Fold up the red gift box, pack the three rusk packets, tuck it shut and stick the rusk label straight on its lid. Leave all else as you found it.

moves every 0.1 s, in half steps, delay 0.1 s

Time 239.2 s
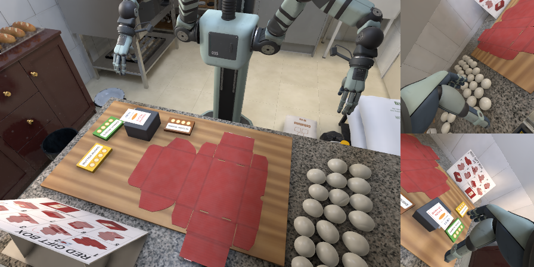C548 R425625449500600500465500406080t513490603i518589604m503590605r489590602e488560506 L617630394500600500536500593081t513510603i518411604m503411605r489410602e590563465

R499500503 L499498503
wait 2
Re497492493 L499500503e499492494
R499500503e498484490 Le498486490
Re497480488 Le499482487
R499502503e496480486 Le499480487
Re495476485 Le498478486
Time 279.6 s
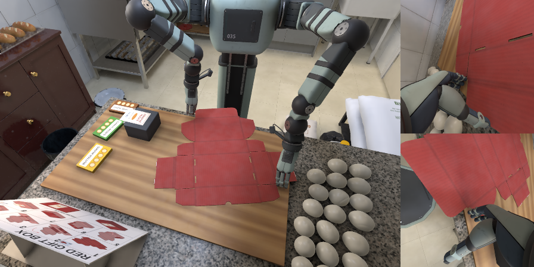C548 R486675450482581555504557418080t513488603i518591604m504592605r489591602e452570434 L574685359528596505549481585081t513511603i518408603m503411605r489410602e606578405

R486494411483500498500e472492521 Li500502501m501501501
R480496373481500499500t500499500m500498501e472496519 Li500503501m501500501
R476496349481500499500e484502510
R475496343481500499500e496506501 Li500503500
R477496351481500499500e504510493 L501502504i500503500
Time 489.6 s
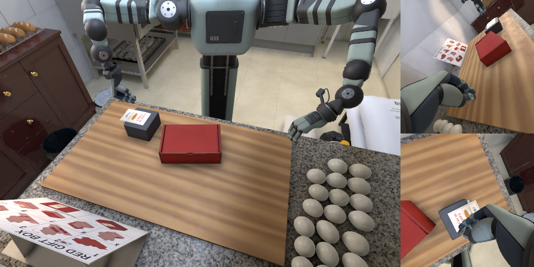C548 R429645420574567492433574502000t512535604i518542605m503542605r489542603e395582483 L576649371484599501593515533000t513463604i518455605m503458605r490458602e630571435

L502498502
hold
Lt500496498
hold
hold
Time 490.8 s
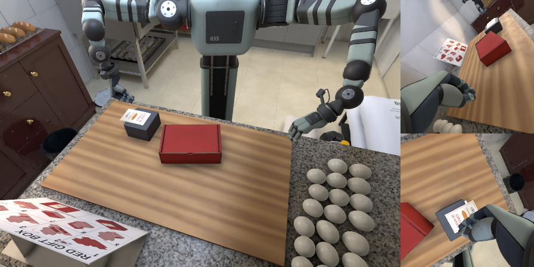C548 R423646423575564485437577509000t512535604i518543606m503543605r489543603e396577490 L576649371484599501593515533000t512463604i518455605m503459605r490458602e630572435

R425522539503530486500t500477500i500526501m500522500r500523501
R423530534501520488500t500478500i499520500r500523499
R422538528499510490500i499514498m500515499r500515499
R444548519497502490500
R469554513497500492500i500503499r500502499
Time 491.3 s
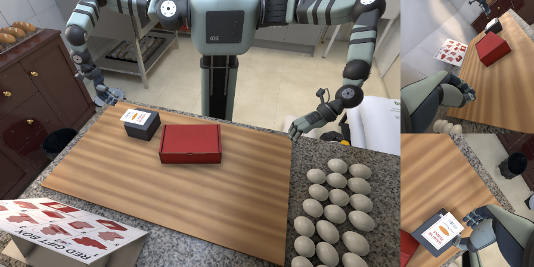C548 R404654431579556473447583518042t512511605i518566606m503566605r489568603e397573496 L576649371484599501593515533000t512463604i518455605m503459605r490458602e630572435

R489558507497500492500
R500558504497500492500
R504536502
R504512502
hold
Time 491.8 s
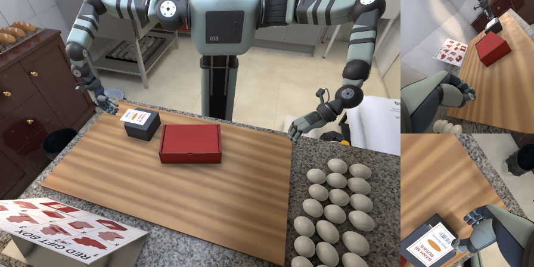C548 R402667432582550472453587516046t512510604i518568605m503569605r489569602e396579492 L576649371484599501593515533000t512463604i518455605m503459605r490458602e630572435

hold
hold
hold
R520510494497500494500t500505500i500496500m500497500r500496500
R539520488497498490500t500506500i500495500m500495500r500495500
R547518487497498490500i500495500r500495500
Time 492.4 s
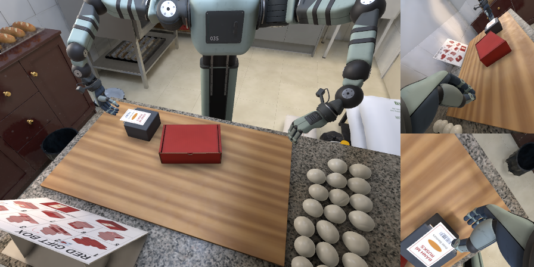C548 R405668431583548472455588515043t512512604i518567605m503568605r489567602e396580491 L576649371484599501593515533000t512463604i518455605m503459605r490458602e630572435

R543510488497500494500t500505500i500495500m500496500r500495500
R535504491497500494500t500504500i500495500m500496500r500495500 Lt500497499
R524500496t500504500i500495500m500496500r500495500
R512500499t500504500i500495500m500496500r500495500
Rt500504500i500495500m500496500r500495500
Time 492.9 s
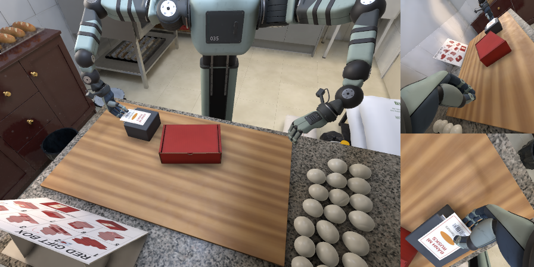C548 R414671428586543472460590514029t513518604i518559605m503561605r489560602e395582490 L576649371484599501593515533000t512463604i518455605m503459605r490458602e630572435

Rt500504500i500495500m500496500r500495500
Rt500504500i500495500m500496500r500495500
Rt500504500i500495500m500496500r500495500
Rt500504500i500495500m500496500r500495500
Rt500504500i500494500m500496500r500495500
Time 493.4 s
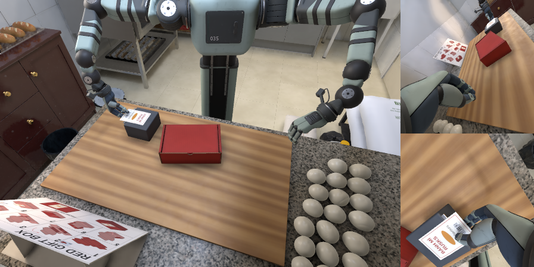C548 R414671428586543472460590514018t513523605i518552605m503556605r489553602e395582490 L576649371484599501593515533000t512463604i518455605m503459605r490458602e630572435

Rt500505500i500494500m500496500r500495500
Rt500505500i500494500m500496500r500495500
Rt500505500i500494500m500496501r500495500
Rt500505500m500496501r500495500
Rt500505500m500495500
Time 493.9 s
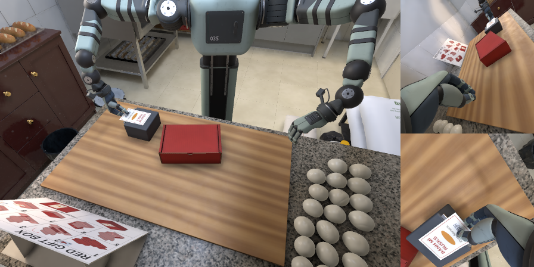C548 R414671428586543472459590514004t513530605i518544606m503550605r489546602e395582490 L576649371484599501593515533000t512463604i518455605m503459605r490458602e630572435

Rt500502500m500494500
Rt500505498i499496499m500498499r500497500
Rt501513495i499491497m501498498r500496500
Rt502521491i499487495m501497497
Rt503523489i499487494m501496497
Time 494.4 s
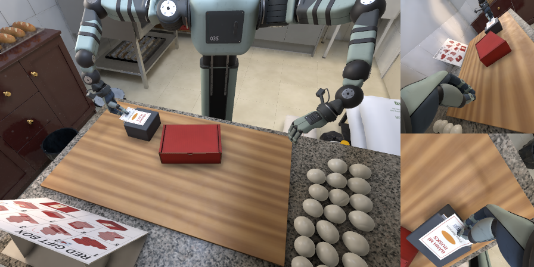C548 R414671428586543472460590514000t513532605i518542605m503544604r489540602e395582490 L576649371484599501593515533000t512463604i518455605m503459605r490458602e630572435

Rt503524489i497487494m500495498
R500498500m500497499
R504492502503500512500t503522490i498486493
R508484499506500524500m500496498e502488500
R514476497509500527500e500488500
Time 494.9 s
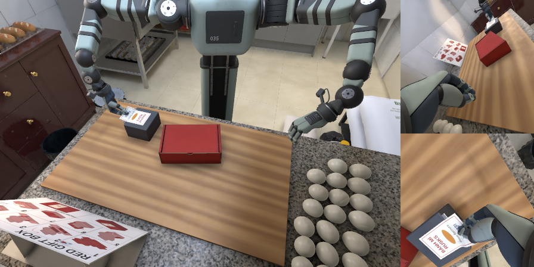C548 R414670428585546472457589515000t513534604i519541605m504542604r489538602e395582490 L576649371484599501593515533000t512463604i518455605m503459605r490458602e630572435

R518472498509500527500e500492498
R524462496508500525500
R528456495506500522500
R529454493506500518500
R527454491503500514500
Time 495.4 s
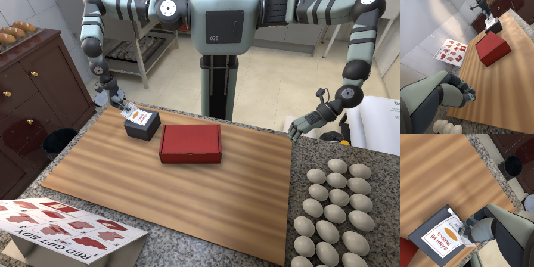C548 R419661426570568477436574522000t512534604i516541605m503542604r489538602e395580489 L576649371484599501593515533000t512463604i518455605m503459605r490458602e630571435

R525454494503500508500 Lt500496499
R522454496500500500500
R516452496497498488500
R512452499492498477500
R510468499491500471500
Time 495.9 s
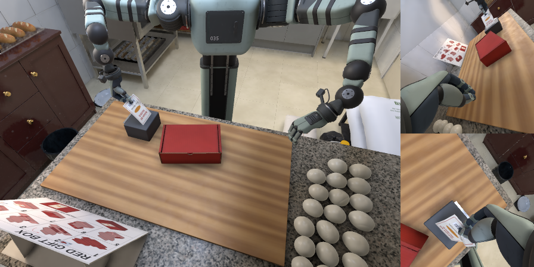C548 R424650424569569477435572522000t512534604i516541605m503542604r489538602e395581489 L576649371484599501593515533000t512463604i518455605m503459605r490458602e630571435

R510486499491500471500
R506496499494500480500
hold
hold
hold
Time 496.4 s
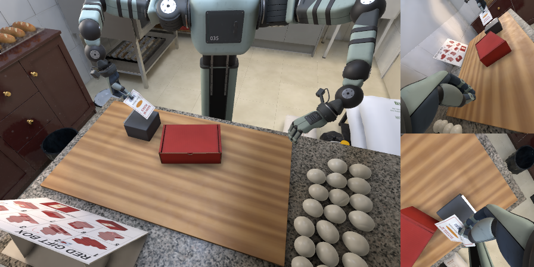C548 R426645424581553473450585517000t512534604i516541605m503542604r489538602e396578494 L576649371484599501593515533000t512463604i518455605m503459605r490458602e630572435

R545500470498492500500t502520492i500487495
R590500435498484498500t502518493i500488495
R607502421500482496500t502516493i500489495 L498500502498504500500
R603502424500482498500t501515494e512566376 L494502503496508500500
R594500435500482498500i497491496e523538383 L489502509496510500500
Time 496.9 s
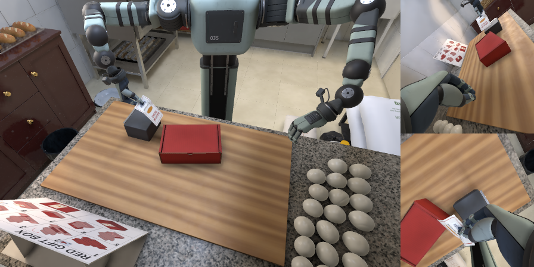C548 R441646413584551481450586512000t513534604i520541605m503543604r489538602e395589478 L576649371484599501594515532000t512463604i518455605m503459605r490458602e629571435

R589498443498480498500t501515494e530514393 L482500518496510500500
R578500454498478498500e533504404 L474500521496510500500
R569502463500472498500t501514495m501496498e536492416 L468502523496510500500
R563504468500456498500e544482411 L460506526496512500500
R561502468500440500500e559472402 L454506527496510500500
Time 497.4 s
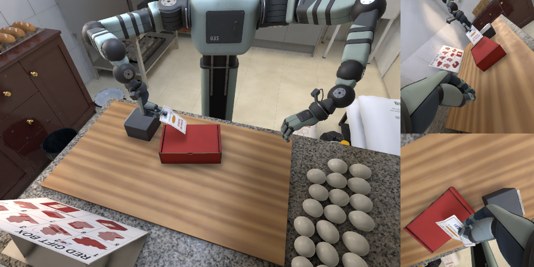C548 R464646398587550499450587501000t512534604i518541605m503543604r489538602e403593451 L570650375483599499596516522000t512463604i518455605m503459605r490458602e629571434

R561504470500432500500t502514495m500496498e575458402 L447508531496510500500
R560506472500432500500i499491497e586452407 L441508536496510500500
R556504475500432500500e600446414 L436506540496510500500
R554506479502432498500e619446420 L428508545496510500500
R550506479500432498500e630446433 L422512548496510500500
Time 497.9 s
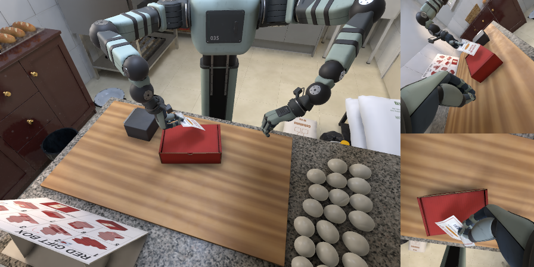C548 R480648391572549550459587473000t512533605i518541605m504543604r489538602e424582426 L554652383483599497598517512000t512463604i518455605m503459605r490458602e626570431

R546506481500432500500e641452446 L416512550494510501500
R539508486500432500500e651472457 L411512553494510501500i500502499
R533510489500432500500e646492472 L405512557496510500500
R527510493500430498500e637504485 L397512560496510500500
R522508498500434498500 L401512560496510500500
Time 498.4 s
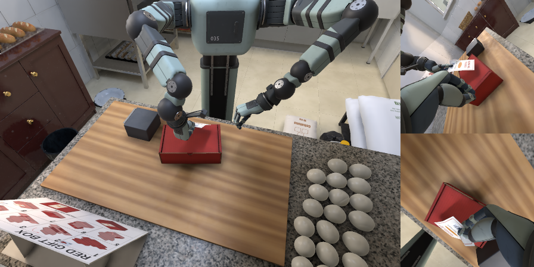C548 R490650386528547583484588455000t512533605i518540605m504543604r489538602e460572413 L531655396483598494598517502000t512463604i518455605m503459605r490458602e616571423

R512504501500460500500 L437508538
L477502514498502500500
Ri499493497m500495497
hold
R498500504500500500500
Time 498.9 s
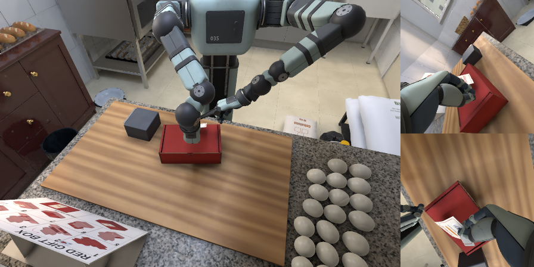C548 R492651385501547588499588453000t512533605i518540605m504543604r489538602e475572412 L518657404482598493598517497000t512463604i518455605m503459605r490458602e606572417

hold
hold
L500500500
hold
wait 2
R496508504501504510500
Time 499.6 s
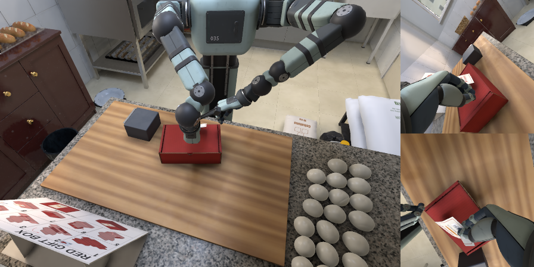C548 R492651385501547588499588453000t512533605i519540605m503543604r489538602e475572412 L518657404482598493598518497000t512463604i518455605m503459605r490458602e606573417

R495518507502508520500
R499522506502506520500
R498520504499504514500
R498518500499502508500t503515494i498495498 Li500503499
R498520496
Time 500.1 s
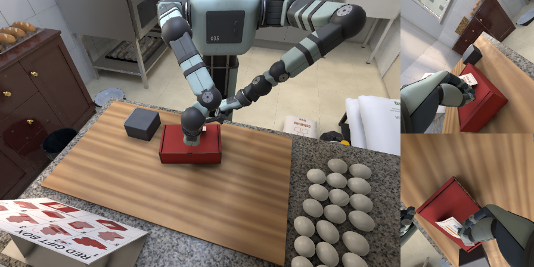C548 R492655386499546589485588454000t512533605i519540605m503543604r489538602e482576412 L518657404482598493598518497000t512463604i518455605m503459605r490458602e606573417

R499528492
R499532486
R499536486
R499534488 Lt501496499i499503499
R500520496
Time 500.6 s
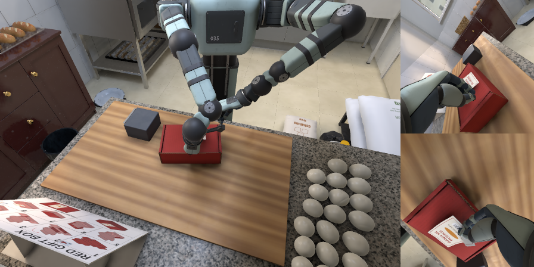C548 R491663382499546589484587454000t512533605i517541605m503542603r489538602e486586412 L518657404482598493598518497000t512463604i518455605m503459605r490458602e606573417

hold
hold
R496498504
hold
hold
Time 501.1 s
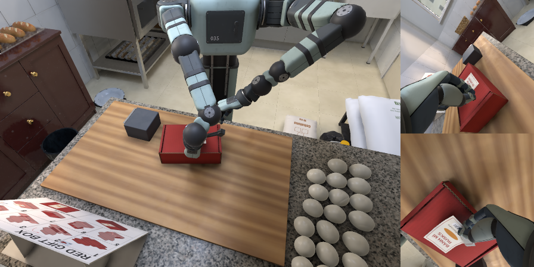C548 R491666381499546589484587454000t512533605i517541605m503542603r489538602e487589412 L518657404482598493598518497000t513463604i518455605m503459605r490458602e606573417

R496500504
R494500505
hold
Lt500496498
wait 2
R500498504500502500500 L454504500
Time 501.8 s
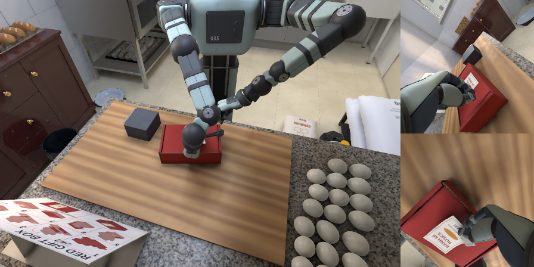C548 R491666381499546589484587454000t512533605i517541605m503542603r489538602e486589412 L518657404482598493598518497000t512463604i518455605m503459605r490458602e606573417

R500500504500504500500 L411510498
R496502502500504498500 L401514499
R496500502500504498500 L414518500t500497499
L434520502e442530483
R503498506 L456520502
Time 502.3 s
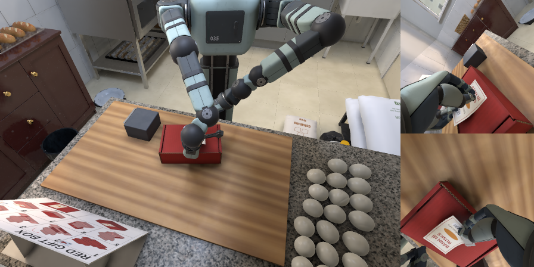C548 R491667381502546589483588455000t512533605i517541605m503542603r489538602e486590412 L499661404483598494598517497000t512463604i517455605m503459605r490458602e589576411

L478522502i500503500
L492526501
L498530500
L498530502
L500520502
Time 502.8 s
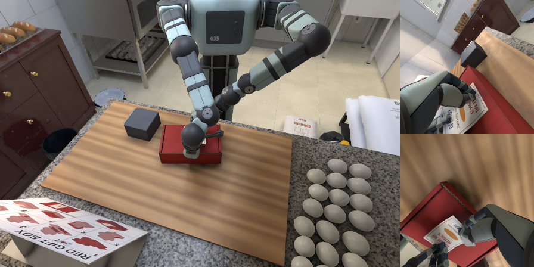C548 R491666381502546589483587455000t512533605i517541605m503542603r489538602e486590412 L493668403482598494598518497000t512463604i518456606m503459605r490458602e582583409

Rt502515494m501494496 Lt501491497i500505498m500502499
Lt502487495i499508496m500504498
Lt502486495i499509496
Rt502511496i500496499m500495498
Rt501504499i500499500m500498500
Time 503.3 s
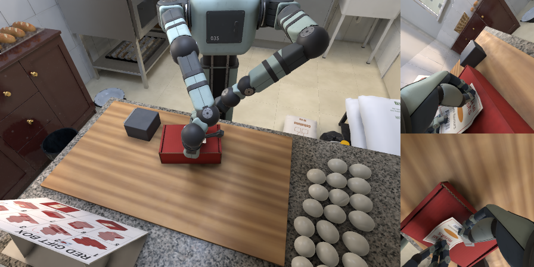C548 R491666381502546589483587455000t512533605i517540605m504543603r489538602e486590412 L492669403481598493598519497000t512461603i518456605m503459605r490458602e582584409

Rt500499500i500501500m499500500 Lt502489496
Rm500501500r500501500 Lt502490496i499507497
Ri500501500r500502500 Lt502491496m501503498
Rt500500499i500503501m500502500 Lt502492497
Rt500498499i500506501m500503500r500504500 Lt502491496
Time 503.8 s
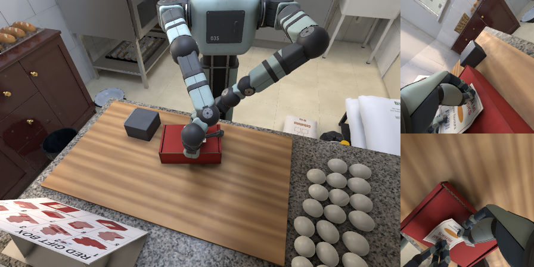C548 R491666381502546589483587455000t512530605i517540605m504544604r489540602e486590412 L492669404481598493598519497000t511460603i518456605m503458605r490458602e582584409

Rt501494499i500513501m500508500r500508500 Lt503489496i499509497m500504498
Rt501491500i500515498m500511501r500512500
Ri500522497m500511501r500514500
Rt500496500i500519497m500509501r500509500 Lt502493497i500506497m501503498
Rt500499500i500505501m500507501r500506500 Lt502494498i500505498
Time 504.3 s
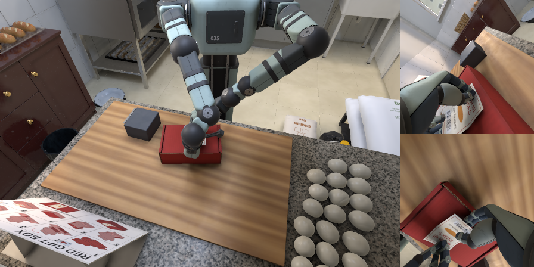C548 R491666381502546589483587454017t512523604i517554604m503553604r489551602e486590412 L492669404481598493598519497000t511460603i517456606m503458605r490458602e582584409

Rm500506501 Lt502493497
R496504500i501500503m500506502 Lt502490496i499508497m500504498
Rm500507502
R496500500i501499501m500508502
R497500494i500498500m500509502 Lt502491496
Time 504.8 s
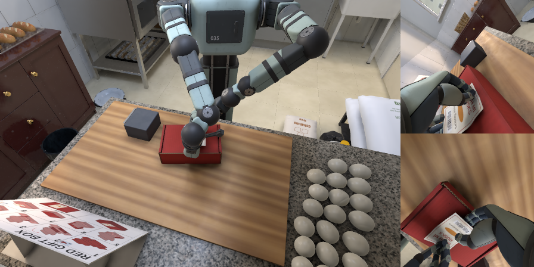C548 R491666381502547588483587454022t512522604i518559606m504555604r489557602e486590412 L492669403481598493598519497000t512460603i518456606m503458605r490458602e582584409

R496500484m500509502 Li499507497
R496498474m500509501
R497492470494500501500 Lt503490496i499508497
R497482466486500499500 Lt503489495m501504498
R497476470478494496500m500498500
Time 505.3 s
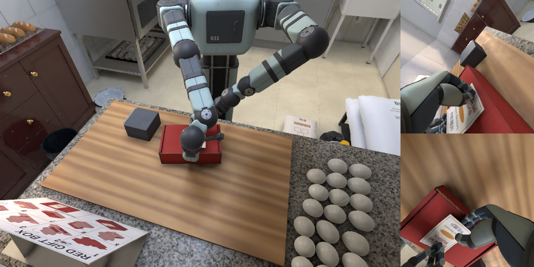C548 R491665375501549587482586452025t512522604i518557606m503564606r489557602e487593413 L492669403481598493598519497000t511460603i518456605m503458605r490458602e582584409

R494474478473488493500m500494499
R489482495475478486500m500493499
R485492509478468482500
R484494518480462480500
R476494522476456476500
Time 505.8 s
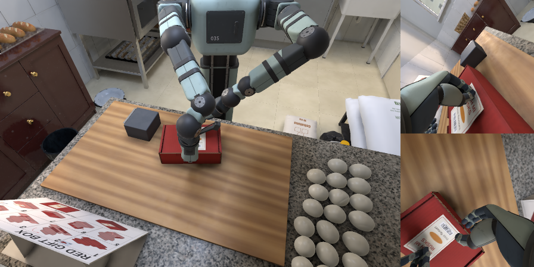C548 R489661371495566575499575434022t512522604i518557606m503558605r489557602e477581411 L492669403481598493598519497000t511460603i518456606m503458605r490458602e582584409

R467496529471450473500e370442523
R457496536469446469500e365454537
R448496545467442467500e360474550
R444498550465438465500
R444500550464436463500
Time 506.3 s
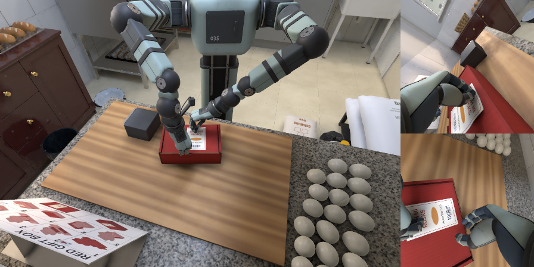C548 R477661379484588544556545430022t512522604i518557606m503557605r489557602e434567423 L492669403481598493598519497000t511460603i518457605m503458605r490458602e582584409

R446502545466436465500
R442506546466436465500
R442512546466436465500
R446520541465436465500
R455522532467442467500
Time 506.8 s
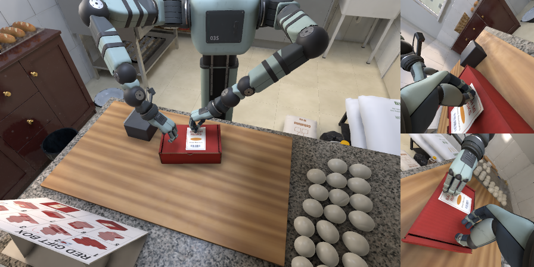C548 R464662389498599510593506464022t512522604i518557606m503557605r489557602e413571439 L492669403481598493598519497000t511460603i518457605m503458605r490458602e582584409

R474526521476456476500
R489530509485472485500
R498534502493486493500
R502532502 Li499507497
R502518502
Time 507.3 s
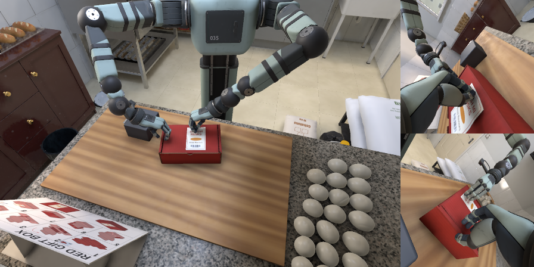C548 R458670394518598493598482501022t512522604i518556605m503557605r489557602e408579443 L492669403481598493598519497000t511460603i518457605m503458605r490458602e582584409

hold
hold
Ri500502501 L504512504512500495500
L503512506519500492500
Ri500503501 L503510506519502492500
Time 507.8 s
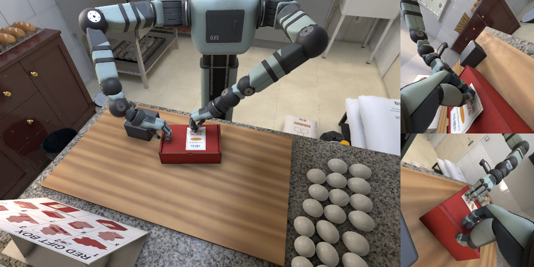C548 R458670394519598492598481501021t512522604i518555605m503557605r489557602e408580442 L492669403482598496598518498000t511460603i517457605m503458605r490458602e582584409

R498516502 L502510504515502492500
L503510494510500495500
L504510483
Ri500503502 L505510469
L504510459
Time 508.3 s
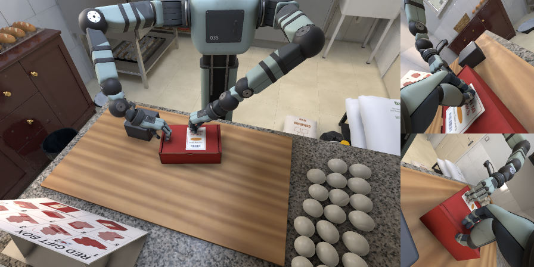C548 R458670394519598492598481501022t512522604i517556605m503557605r489557602e408580442 L492669403486599507599514499000t512460603i517456606m503459604r490458602e579584408

L504510455
Ri500504501 L504508453
L506508453
Ri500505501 L504508457
L505506463
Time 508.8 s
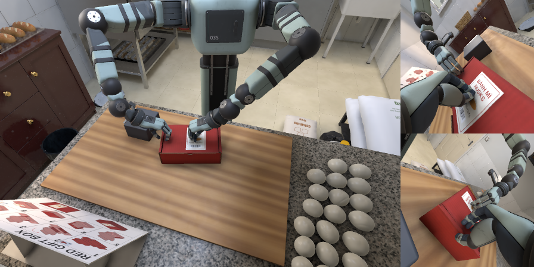C548 R458670394519598493598481501021t512522604i518556605m503557605r489557602e408580442 L492669392486599507599514499000t512460603i517456606m503459604r490458602e577585408

L505506469
L504506480
L503506490
Ri500505502 L505504493
L510504497e510508499
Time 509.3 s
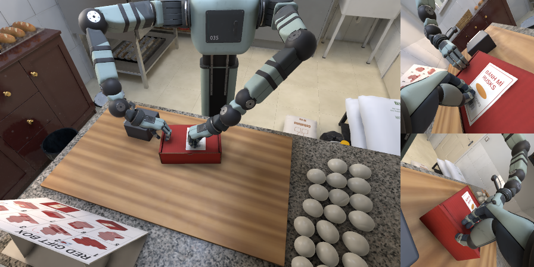C548 R458670394519598493598481501022t512522604i518556605m503557605r489557602e408580442 L492669385486599507599514499000t512460603i517456606m503459604r490458602e574587408

L524504498
L536506499
Ri500506501 L536506499
L526506499
L516506500
